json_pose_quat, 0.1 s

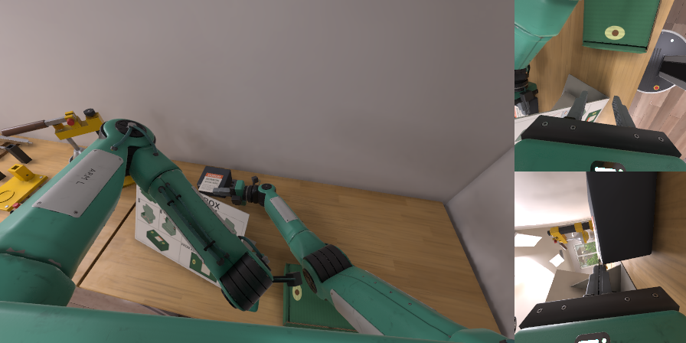R 642 211 961, 10 99 -11, -1 -11 -99, 0. L 297 28 1054, 26 -2 -96, -96 9 -26, 48. Base. Camera 135 7 1656, 67 5 -74, 7 -100 0
{"right": {"position": [0.642, 0.211, 0.961], "rotation": [0.665, -0.745, 0.037, -0.035], "gripper": 0.000}, "left": {"position": [0.297, 0.028, 1.054], "rotation": [0.089, -0.667, 0.733, -0.098], "gripper": 0.048}, "base": [0.000, 0.000, 0.000]}

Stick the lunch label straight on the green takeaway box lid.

{"right": {"rotation": [0.665, -0.745, 0.037, -0.036]}}
